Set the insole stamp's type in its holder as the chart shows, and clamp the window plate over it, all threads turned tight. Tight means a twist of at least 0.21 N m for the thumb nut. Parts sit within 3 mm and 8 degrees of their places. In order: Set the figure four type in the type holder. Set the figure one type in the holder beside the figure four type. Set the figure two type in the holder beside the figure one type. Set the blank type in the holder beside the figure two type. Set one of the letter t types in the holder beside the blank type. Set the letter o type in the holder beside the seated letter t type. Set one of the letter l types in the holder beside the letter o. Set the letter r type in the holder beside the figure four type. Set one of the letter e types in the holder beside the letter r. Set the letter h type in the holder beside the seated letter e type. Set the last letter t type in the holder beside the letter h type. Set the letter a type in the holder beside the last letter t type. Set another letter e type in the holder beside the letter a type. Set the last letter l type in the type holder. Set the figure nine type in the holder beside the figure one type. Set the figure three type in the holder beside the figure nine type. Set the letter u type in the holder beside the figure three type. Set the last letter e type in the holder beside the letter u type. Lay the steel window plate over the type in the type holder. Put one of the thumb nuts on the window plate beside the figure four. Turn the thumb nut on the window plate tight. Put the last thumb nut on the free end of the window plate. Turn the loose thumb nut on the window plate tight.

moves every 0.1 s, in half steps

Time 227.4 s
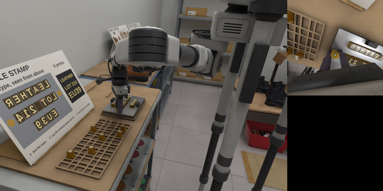C524 R479615459500600500467500594025e505525377

R500496500500594500500
R500496500500594500500
R500496500500594500500
R500496500500596500500
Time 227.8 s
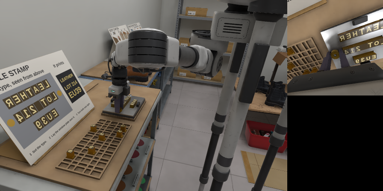C524 R479615459500600500544500590025e505526377

R500496500500596500500
R500496500500592500500
R500496500500576500500
R500496500500558500500
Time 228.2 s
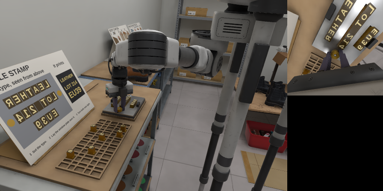C524 R479615459499600500588501547025e505527377

R500496500500552500500e502510493
R499496498500554500500
R499496498500554500500
R499496498500554500500
